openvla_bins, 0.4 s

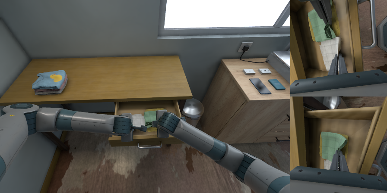R 67 163 822, -11 22 97, 4 97 -22, 3. L -78 185 813, 6 27 96, 4 96 -27, 4. Base. Head -3 49. Camera 1490, 0 -66 -75

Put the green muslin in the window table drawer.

128 125 129 128 128 128 48 128 125 130 128 128 128 44 128 128 128 128 128
